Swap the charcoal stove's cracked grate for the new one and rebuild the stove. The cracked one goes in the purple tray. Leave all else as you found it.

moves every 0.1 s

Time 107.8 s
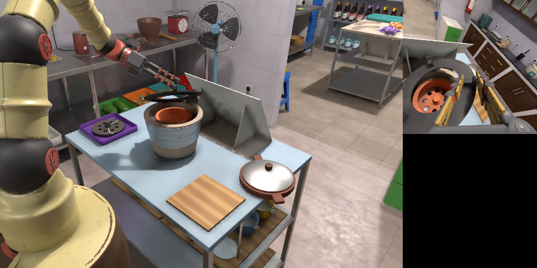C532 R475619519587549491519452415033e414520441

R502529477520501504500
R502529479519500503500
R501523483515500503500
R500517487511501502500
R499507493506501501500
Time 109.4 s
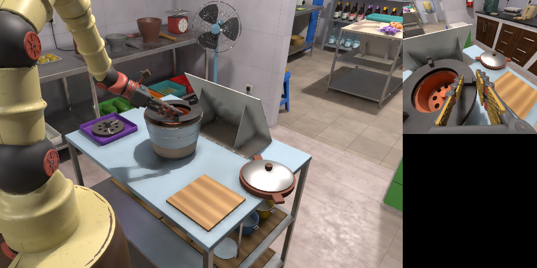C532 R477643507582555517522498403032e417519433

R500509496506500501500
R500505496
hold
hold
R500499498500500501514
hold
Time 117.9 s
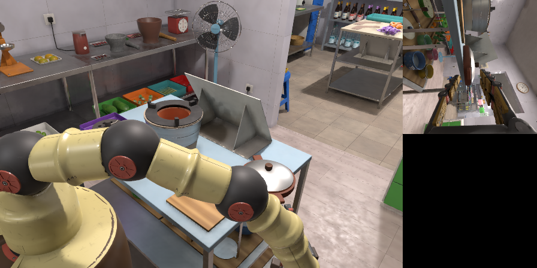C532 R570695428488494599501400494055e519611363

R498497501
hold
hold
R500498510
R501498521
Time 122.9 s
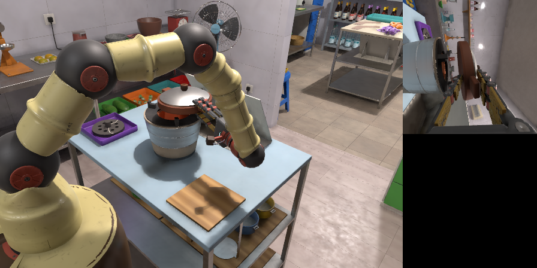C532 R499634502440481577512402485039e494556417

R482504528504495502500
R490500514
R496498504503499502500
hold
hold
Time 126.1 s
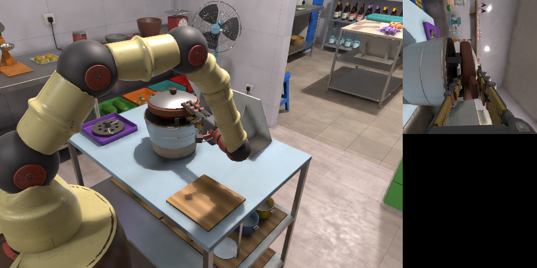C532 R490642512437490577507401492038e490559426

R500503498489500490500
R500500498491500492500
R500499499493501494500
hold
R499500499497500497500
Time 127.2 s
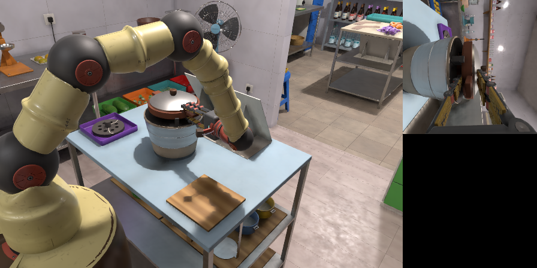C532 R490644512437506577496400504038e487551424

hold
hold
hold
hold
hold
hold
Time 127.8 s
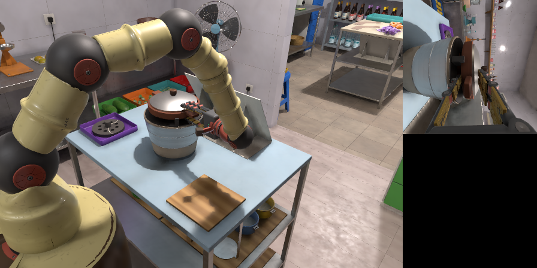C532 R490644512437509577494400506044e487550424

hold
hold
hold
R499499500
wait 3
R505498492
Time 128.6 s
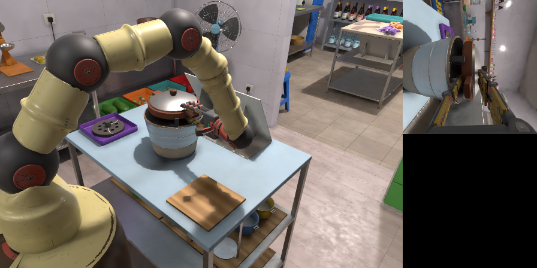C532 R490644512437509577494400506044e487550424

R511498485
R515498480
R516498478
R516498478
R515499478
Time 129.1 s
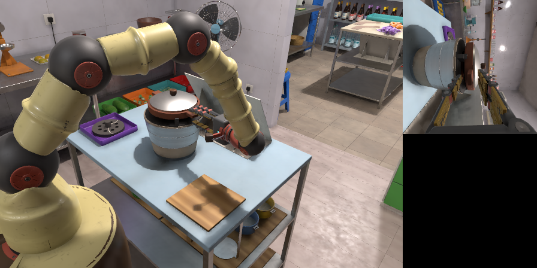C532 R498644503437509577494400506044e491551418

R514499481
R511498484
R506498491
hold
hold
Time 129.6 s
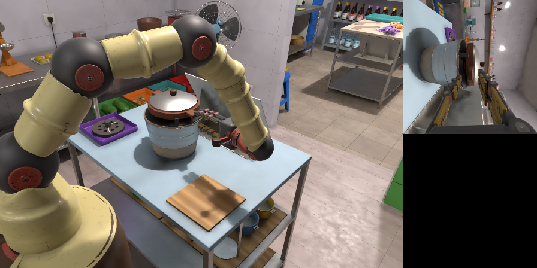C532 R503644497437508577494400506044e494552414

hold
hold
R502492495497500498540
R506485491495500496540
R509480488494499495540
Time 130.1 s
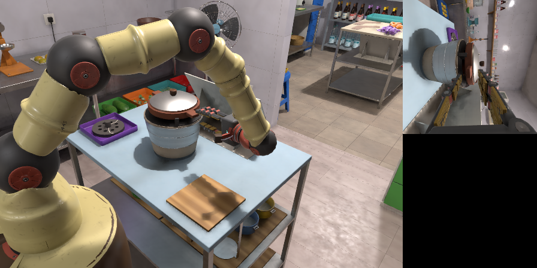C532 R505641495437514576490401510044e493548412

R508482487493499495540
R509482488493499495540
R509481488493499495540
R508482488493499495540
R508481488493499495540
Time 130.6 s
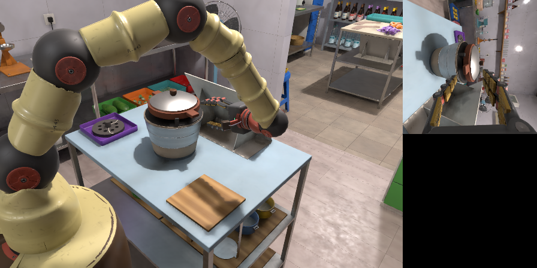C532 R510632489438529573481404522074e488536406

R507482489493499495540
R507484490494499495540
R504490494497499497540
R501496498499499499536
hold
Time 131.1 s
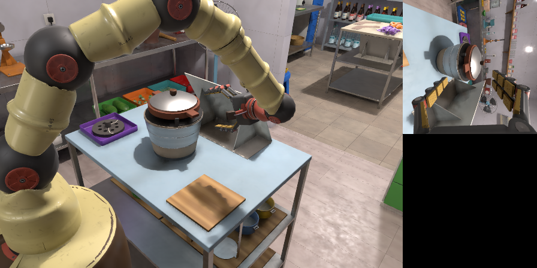C532 R513627486439537570475407528118e485530404

hold
R498498499
hold
R498498499
R497498500
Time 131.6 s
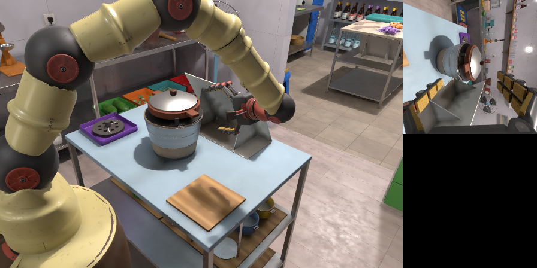C532 R513627485439537570475407528132e485530404

R498498500
hold
hold
hold
hold
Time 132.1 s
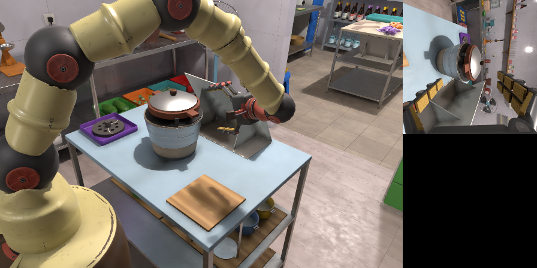C532 R513627485439537570475407528132e485530404

hold
hold
hold
hold
hold
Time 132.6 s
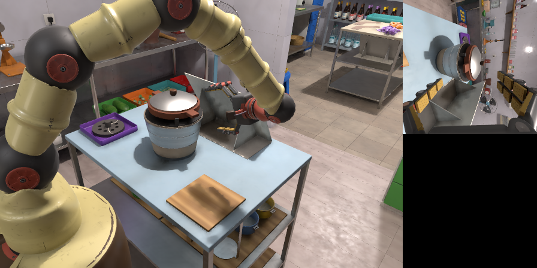C532 R513627485439537570475407528132e485530404

done
